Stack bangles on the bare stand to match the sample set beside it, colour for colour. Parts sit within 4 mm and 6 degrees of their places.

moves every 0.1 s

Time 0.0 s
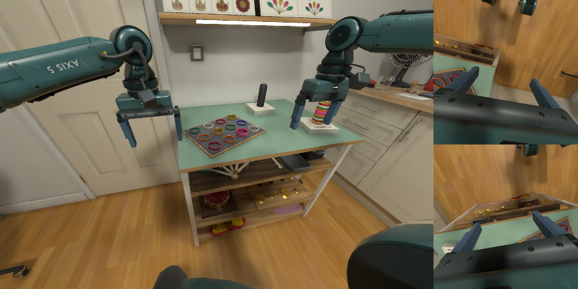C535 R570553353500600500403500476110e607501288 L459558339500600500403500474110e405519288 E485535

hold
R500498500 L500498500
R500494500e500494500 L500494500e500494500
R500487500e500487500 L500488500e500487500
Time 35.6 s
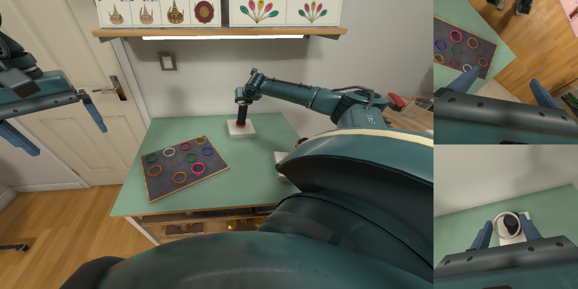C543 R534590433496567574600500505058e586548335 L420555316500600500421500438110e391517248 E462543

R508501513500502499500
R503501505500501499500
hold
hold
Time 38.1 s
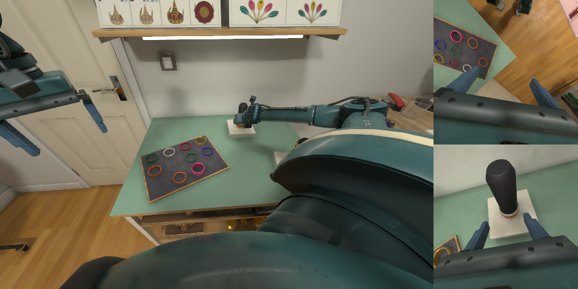C543 R533614419495567574600500507074e589552332 L420555316500600500421500438110e391517248 E462543

R458496472499491500500
R448501478499489500500
R442504480500488500500
R441504480500488500500
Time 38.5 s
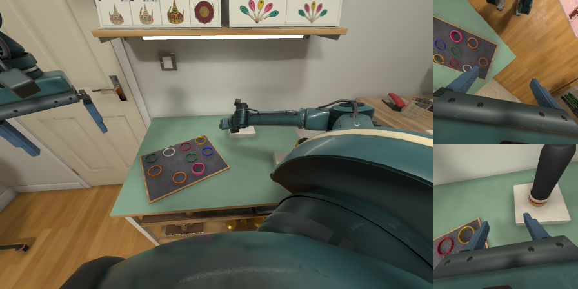C543 R511615409483567572597500523074e585556335 L420555316500600500421500438110e391517248 E462543

R442504479500489500500
R443504479500489500500e473512513
R444505479500489500500e471512512
R443503480500488500500
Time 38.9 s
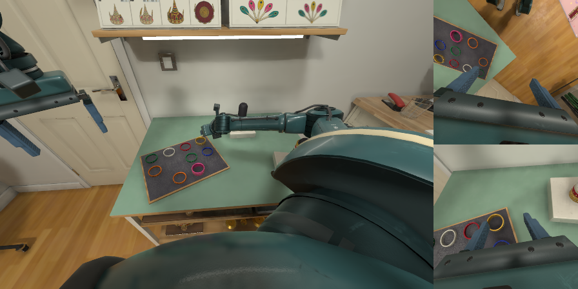C543 R487617401472567569593500538074e574562340 L420555316500600500421500438110e391517248 E462543

R443504479500488500500
R442504479500488500500
R443505479500489500500
R444504479500489501500
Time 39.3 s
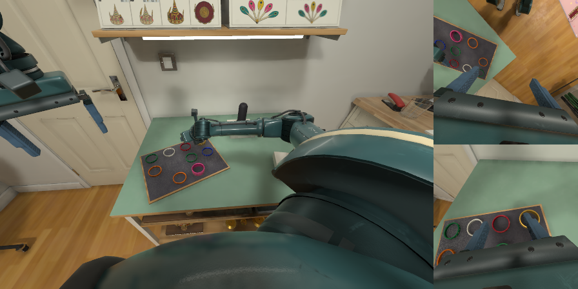C543 R463619393461567563585500553074e559568344 L420555316500600500421500438110e391517248 E462543

R444504479500488501500
R444504479500487500500
R445505479500487500500
R446507479500488500500
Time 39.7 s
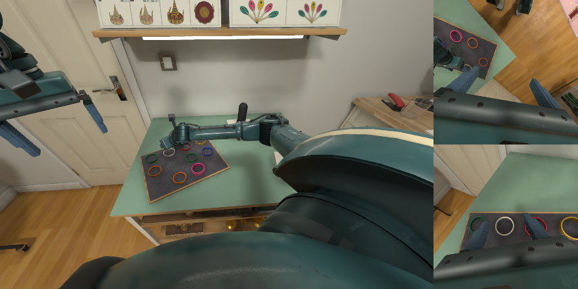C543 R440621384450567555574500567074e543571345 L420555316500600500421500438110e391517248 E462543

R446510480500490500500
R448511481500491500500
R458510484500493501500
R470508488500495501500
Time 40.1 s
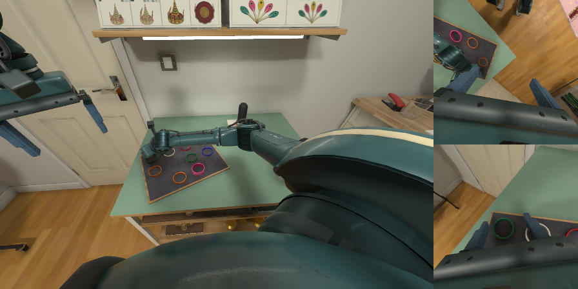C543 R420625377444567548566500576074e526574342 L420555316500600500421500438110e391517248 E462543

R484505494
R495502498500499500500
hold
hold
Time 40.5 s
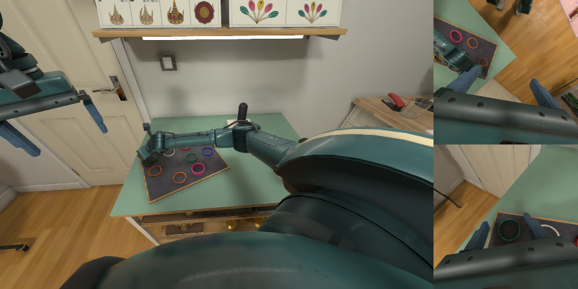C543 R417626376443567547564500577074e522575341 L420555316500600500421500438110e391517248 E462543

R501509500
R501518500
R501522500
R501519500
